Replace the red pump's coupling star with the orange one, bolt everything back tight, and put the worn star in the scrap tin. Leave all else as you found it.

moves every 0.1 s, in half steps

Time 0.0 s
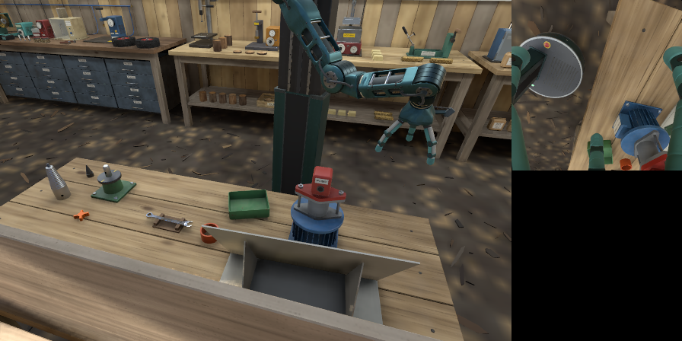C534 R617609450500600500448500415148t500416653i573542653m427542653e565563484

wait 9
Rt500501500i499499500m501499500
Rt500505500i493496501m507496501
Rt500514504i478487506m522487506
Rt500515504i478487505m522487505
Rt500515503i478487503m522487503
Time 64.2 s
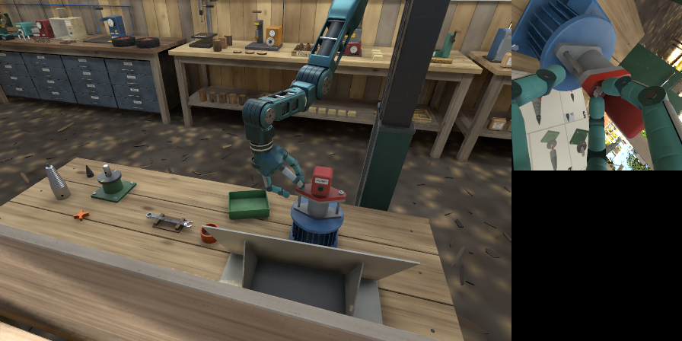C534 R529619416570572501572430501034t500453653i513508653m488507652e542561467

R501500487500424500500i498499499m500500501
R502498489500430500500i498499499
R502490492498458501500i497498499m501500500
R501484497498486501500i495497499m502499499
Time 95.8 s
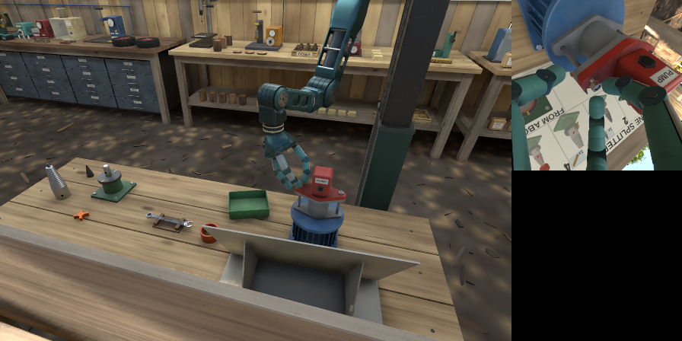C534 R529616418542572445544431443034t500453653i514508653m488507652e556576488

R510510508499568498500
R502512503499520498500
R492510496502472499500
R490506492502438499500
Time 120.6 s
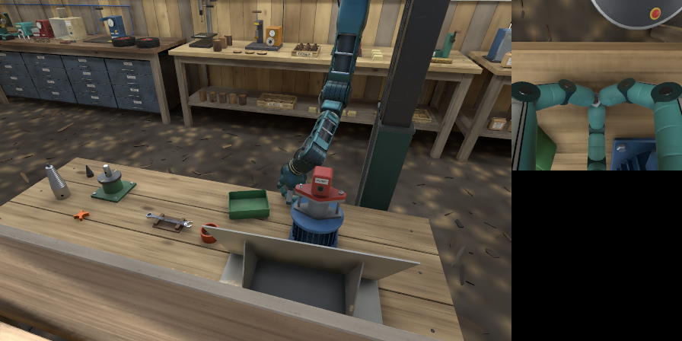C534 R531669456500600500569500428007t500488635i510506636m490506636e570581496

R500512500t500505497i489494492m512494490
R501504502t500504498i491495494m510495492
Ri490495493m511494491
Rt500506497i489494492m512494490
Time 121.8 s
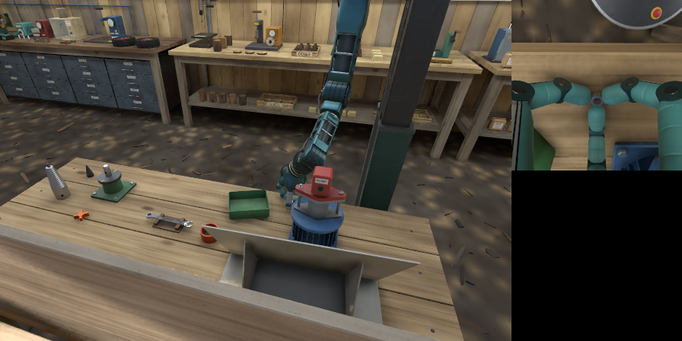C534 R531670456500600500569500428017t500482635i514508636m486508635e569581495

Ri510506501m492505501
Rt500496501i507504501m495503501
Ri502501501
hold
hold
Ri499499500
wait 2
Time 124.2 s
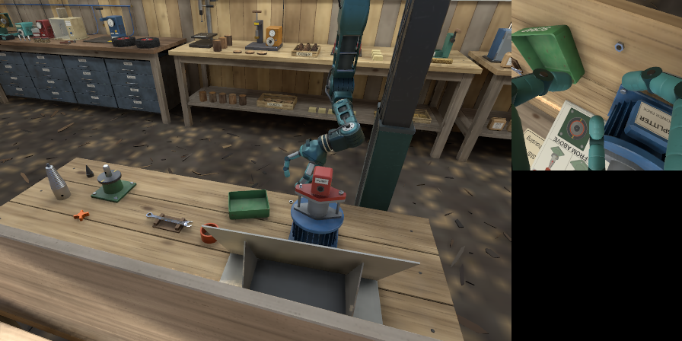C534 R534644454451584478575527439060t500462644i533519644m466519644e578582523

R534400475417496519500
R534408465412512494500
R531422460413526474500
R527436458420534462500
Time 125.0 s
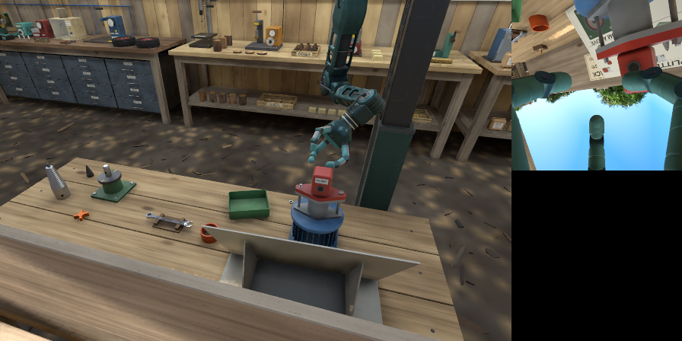C534 R546610437435537434527430434060t500462644i533519644m467519644e575582528

R522474454447558442500
R523480451450562442500
R525486447459566446500
R527494443466572448500
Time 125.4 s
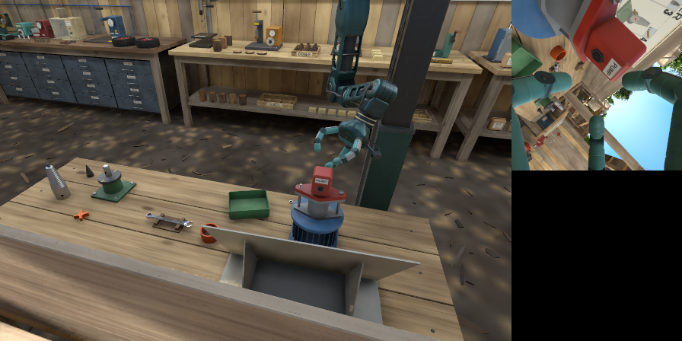C534 R550605429426543448475411462060t500462644i533519644m467519644e578583512

R528504438474582457500
R527514436484588465500
R532518433494592473500
R535522436502592477500
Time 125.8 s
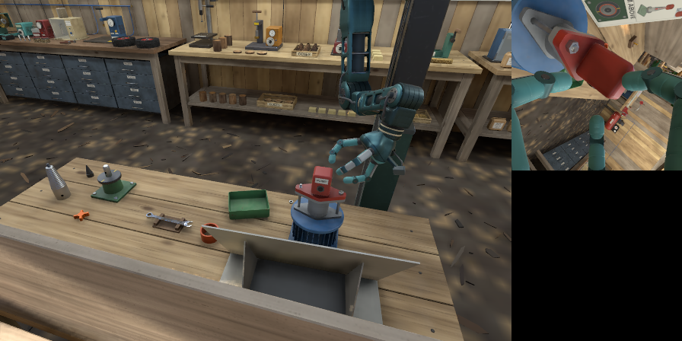C534 R556607416421560488439421505060t500462644i533519644m467519644e582577482

R533522445507586478500
R529524454509576477500
R522520468508558480500
R513510487504528488500
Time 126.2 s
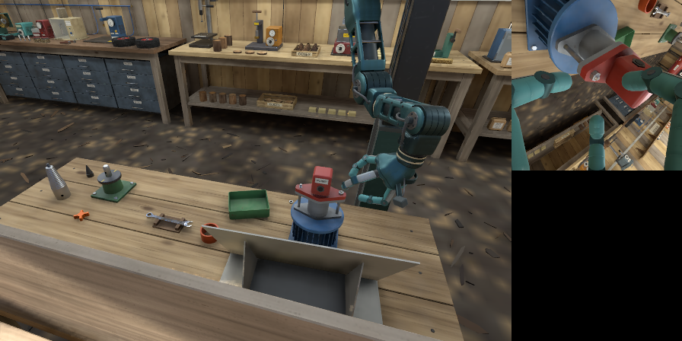C534 R564613405441571539442429540060t500462644i533519644m467519644e582562456

hold
R501500504497500499500
R499500503
hold
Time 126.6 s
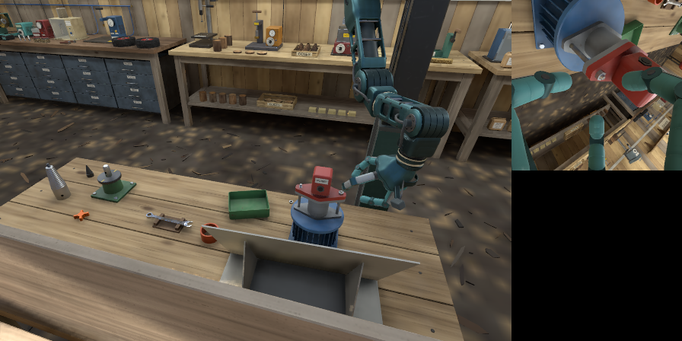C534 R565613405444572541442431543060t500462644i533519644m467519644e582561455

Rt500498505i496497502m504497502
hold
Rt500497505i496497502m505497502
Rt500496503i495497502m505497502
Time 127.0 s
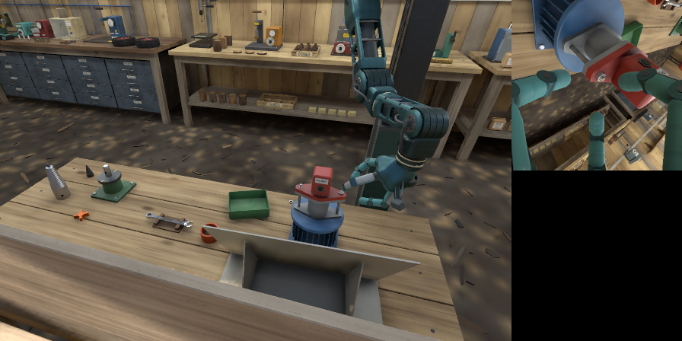C534 R564613405444572541442431543057t500460649i530517646m470517646e582561455

Rt500496503i495497502m505497502
Rt500496502i495497502m505497502
Ri495497502m505497502
Ri495497501m505497501
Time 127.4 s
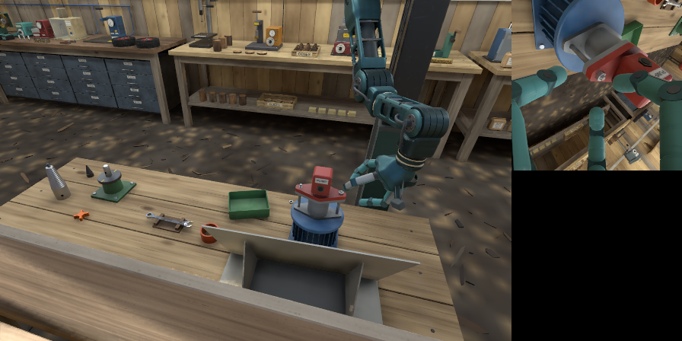C534 R565613405444572541442431543052t500455652i525514649m475514649e582561455

Rt500499500i495497501m505497501
Ri495497501m505497501
Ri495497501m505497501
Ri495497501m505497501
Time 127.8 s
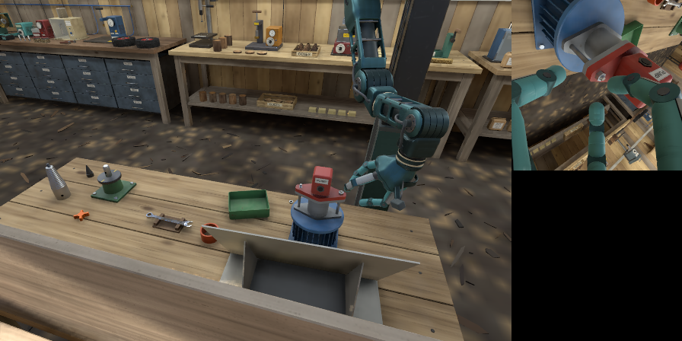C534 R564613405444572541442431543043t500454652i519511650m482511650e582561455

Ri495497501m505497501
R497500499500506500500i495497501m505497501
R490502499500520500500i495497501
R486502500500530500500i498499501m502499501
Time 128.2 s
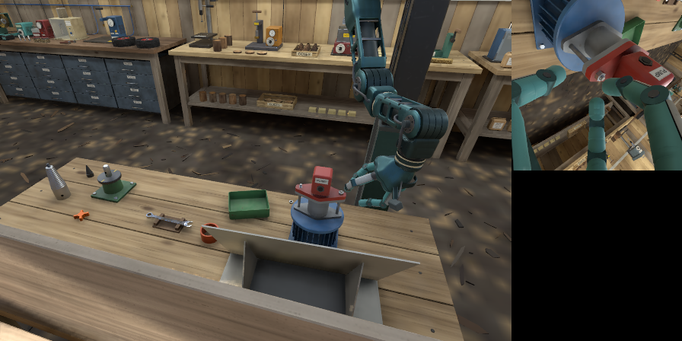C534 R564613405445572543443431545035t500454652i514508652m486508652e581560454

R483502499500534500500
R484504501500534500500
R484504501500534500500
R484504501500534500500
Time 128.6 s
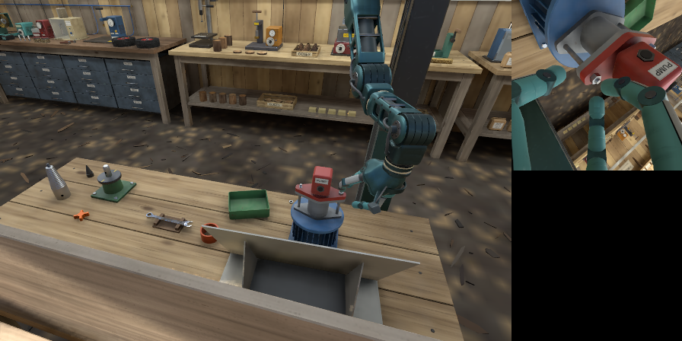C534 R561614406458572555457430557033t500454652i512507652m487507653e577556449

R484502501500534500500
R488502501499526498500
R494502502499514498500
hold
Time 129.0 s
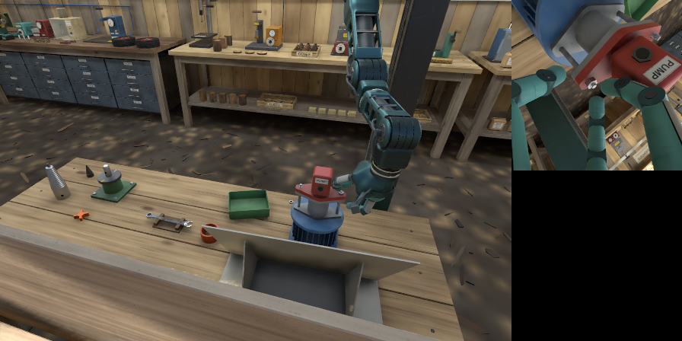C534 R558615406471572563469431565033t500454652i512507652m487507653e574552447

R500498500
hold
hold
R502508499
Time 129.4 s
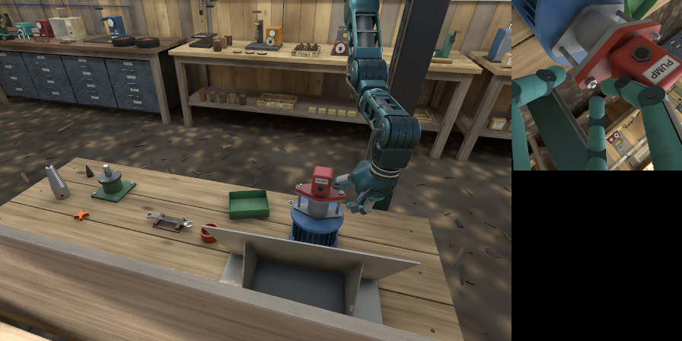C534 R558615406472572563470431566033t500454652i512507652m487507653e574552447

R502518499
R501522502
R501520502500496500500
R505512504500468500500
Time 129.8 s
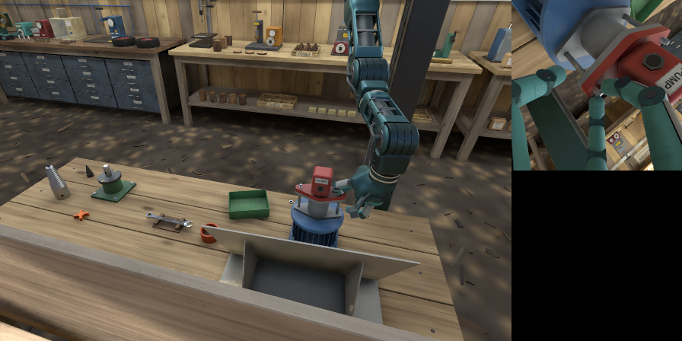C534 R559618406471572563470431565033t500454652i512507652m487507653e574551446

R509504506500440500500i499499500
R510504508498426501500i498499500m503499499
R508504509500422500500i496498500m503498499
R507504510500422500500i495497499
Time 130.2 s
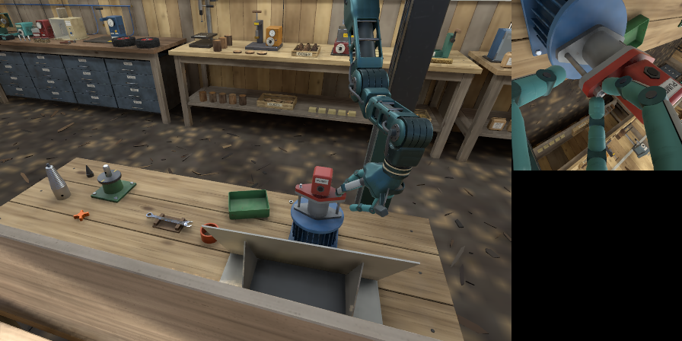C534 R560619407444572541442430543034t500454652i514508653m488507653e580563457

R504504509502422499500i493496498m503498499
R502504511502422499500i492495496
R499506513502422499500
R497504514502422499500i495497496m503498498
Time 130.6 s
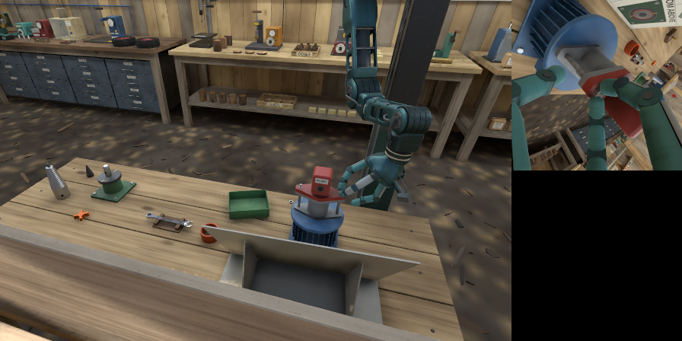C534 R560619408431572504428431505033t500454652i511507653m487507653e582573472

R496504512500422500500i497498497
R494504513500424500500i498499497
R493502512501428502500i499499498
R494492506503454501500i499500499
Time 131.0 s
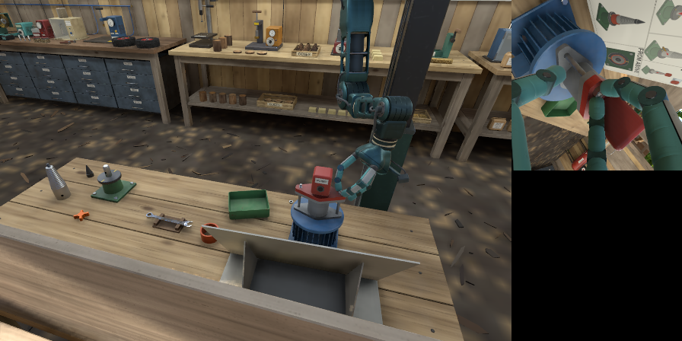C534 R560619410439572467437430467033t500454652i512507651m488507652e580579487

R498482501i499500501
R499486498500498500500
R502494499i501500501
hold
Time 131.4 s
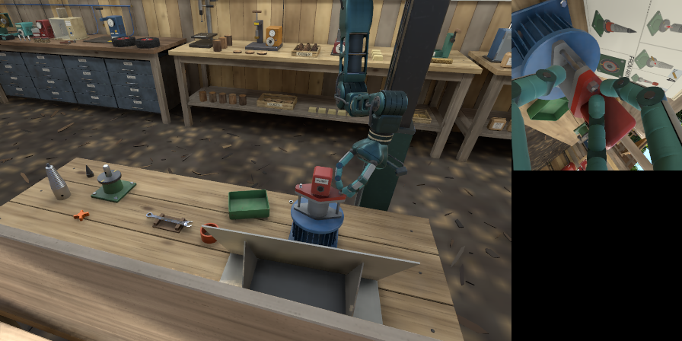C534 R560616409441572463439431462030t500454652i511507652m490506651e579580488

hold
hold
hold
R502500492500546500500
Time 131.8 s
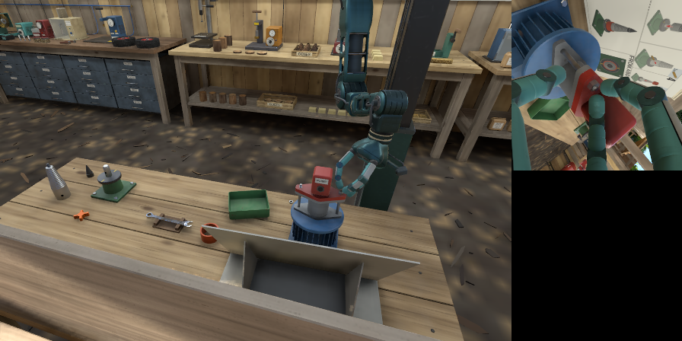C534 R560616410441572463439430462031t500454652i512507652m490506651e579580488

R503500486500594500500
R504498481500614500500
R501500480502616499500
R496500483499616498500
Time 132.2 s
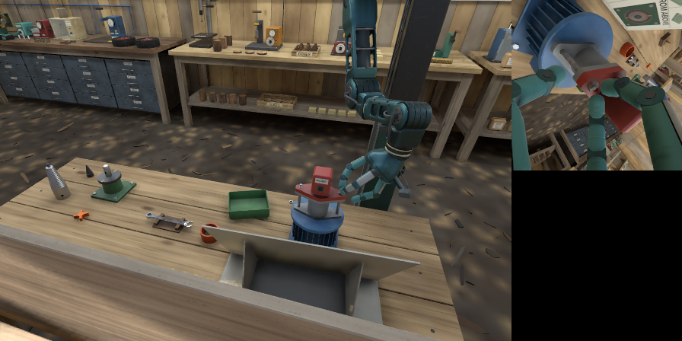C534 R560616408431572507429430507031t500454652i512507652m490505651e582570467

R491500487499614498500
R487504492499614498500
R488506493500606500500
R493514497500568500500
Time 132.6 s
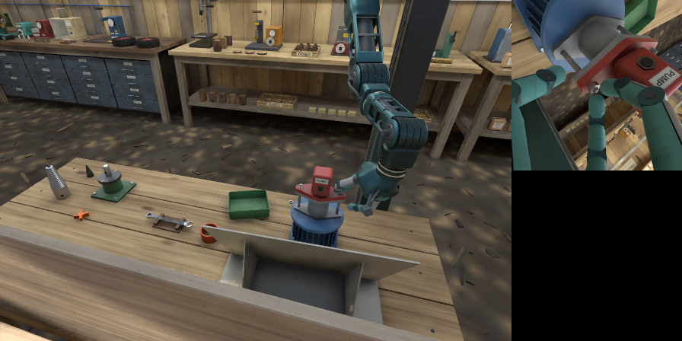C534 R559617406459572557458430558031t500454652i512507652m490505651e575554448

R500518500499520498500
R506514506499470498500
R508508509498438501500
R509506513498424501500
